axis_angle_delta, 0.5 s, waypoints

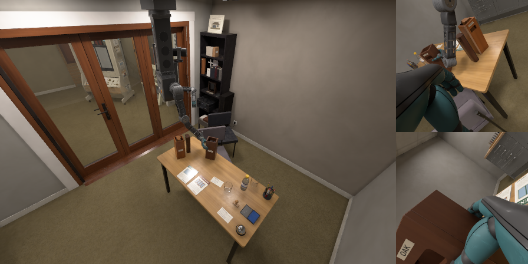R 291 -558 204, 57 -82 3, -82 -57 1, 91, tips 14 -3 125, 20 108 122, 3 98 126, -14 101 122. L 367 128 370, 0 -1 -100, 35 94 -1, 78, tips 15 -1 124, 21 -93 125, 4 -93 125, -12 -94 122. Base. Camera -398 -1748 1465, 32 72 -62, 91 -41 1

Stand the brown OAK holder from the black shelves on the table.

right position: 0.0 0.0 -0.4; rotation: -0.78 -0.39 -0.49 0.4; gripper: 7.6; thumb: 0.4 4.6 -0.2; index: 0.1 -2.0 0.5; middle: 0.1 -1.8 -0.1; ring: 0.0 -0.7 0.1
left position: -0.1 0.0 -0.1; gripper: 7.8; thumb: 0.0 0.0 0.0; index: 0.0 -0.1 0.0; middle: 0.0 0.0 0.0; ring: 0.0 0.0 0.0
base: 0.0 0.0 0.0
